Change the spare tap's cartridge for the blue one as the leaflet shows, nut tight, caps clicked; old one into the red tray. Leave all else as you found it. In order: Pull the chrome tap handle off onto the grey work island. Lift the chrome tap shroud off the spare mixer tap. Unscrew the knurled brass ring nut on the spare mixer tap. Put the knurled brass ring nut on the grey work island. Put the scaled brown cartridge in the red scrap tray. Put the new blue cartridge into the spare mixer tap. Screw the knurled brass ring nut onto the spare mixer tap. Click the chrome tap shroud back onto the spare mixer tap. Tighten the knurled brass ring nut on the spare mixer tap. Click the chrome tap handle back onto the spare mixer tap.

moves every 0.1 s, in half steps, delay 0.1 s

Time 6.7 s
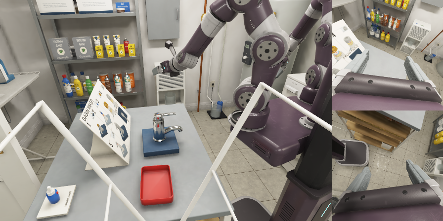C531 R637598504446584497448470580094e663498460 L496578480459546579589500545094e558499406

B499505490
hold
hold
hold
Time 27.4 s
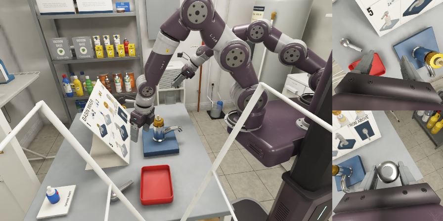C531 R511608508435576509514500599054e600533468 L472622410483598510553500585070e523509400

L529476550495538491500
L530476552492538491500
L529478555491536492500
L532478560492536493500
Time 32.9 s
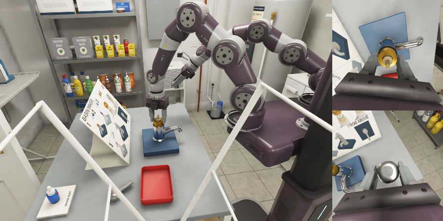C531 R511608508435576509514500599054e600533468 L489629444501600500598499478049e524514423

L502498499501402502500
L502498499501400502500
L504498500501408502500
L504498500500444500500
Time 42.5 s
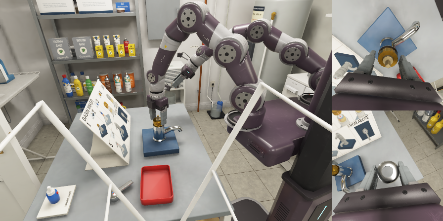C531 R511608508435576509514500599054e600533468 L489629444500600500564500423062e524514423

L503498498498608501500
L502498499498608501500
L503498501500608500500
L503498498500606500500
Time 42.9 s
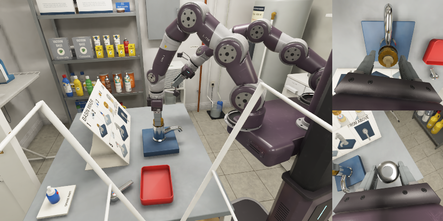C531 R511608508435576509514500599054e600533468 L489629444500600500487500401062e524514423

L503498498500608500500
L502498499500608500500
L502498499498608501500
L503498498498608501500
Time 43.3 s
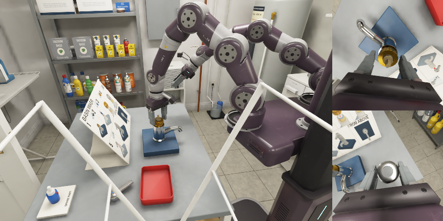C531 R511608508435576509514500599054e600533468 L489630444500600500418500443062e524515423

L503496498500608500500
L502496499500608500500
L502498499501608502500
L503498498501608502500
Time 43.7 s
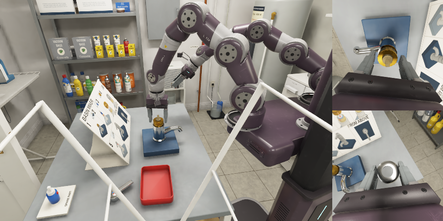C531 R511608508435576509514500599054e600533468 L489629444500600500402500522062e524514423

L503498498498606501500
L502498499498608501500
L503498501500608500500
L502498499500610500500
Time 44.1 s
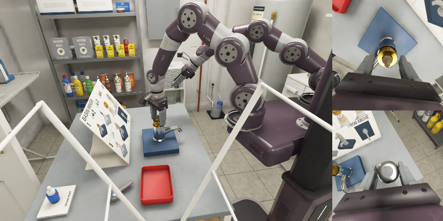C531 R511608508435576509514500599054e600533468 L489629444500600500449500586062e524515423

L502498499501606502500
L503496498501598502500
L503496498498562501500
L502498499500522500500
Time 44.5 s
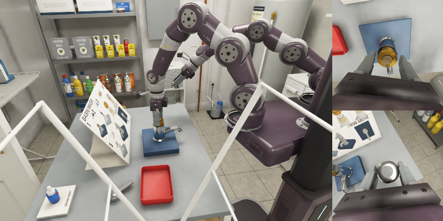C531 R511608508435576509514500599054e600533468 L489629444500600500522500598062e525515423

hold
L502498499501498502460
L503498498500498500460
L504496500500500500460
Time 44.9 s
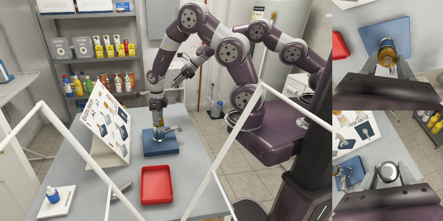C531 R511608508435576509514500599054e600533468 L489630443500600500526500597049e524515423

L503496501500500500490
L503496501500492500490
L503496501500454500490
L503496501500414500500
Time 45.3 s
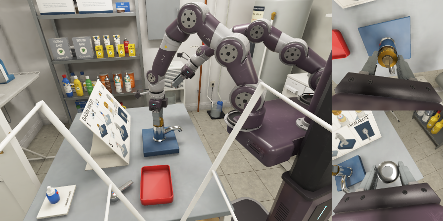C531 R511608508435576509514500599054e600533468 L489630443500600500519500598049e524515423

L503496501500394500500
L503496501500392500500
L503496501500390500500
L503498501502390499500
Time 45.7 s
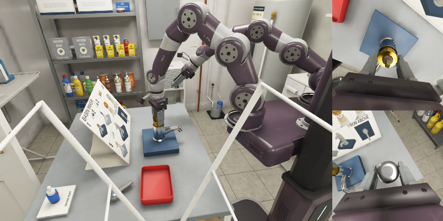C531 R511608508435576509514500599054e600533468 L489630443500600500445500583049e525515423

L504498502503390501500
Re498504501 L504498502501392502500e495496503
L504498502503390501500
L504498502503390501500
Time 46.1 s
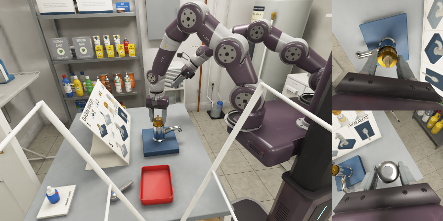C531 R511608508435576509514500599054e600533468 L489629443500600499401500516049e524514423

L503498501503390501500
L503498501502390499500
L503498501500390500500
L501498502500392500500
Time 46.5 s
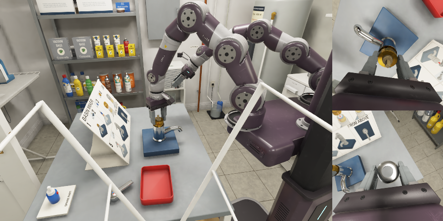C531 R511608508435575509514500599054e600533468 L489629443500600500422500438049e524514423

L501498502503390501500
L501498502503390501500
L501498502503392501500
L501498502503392501500
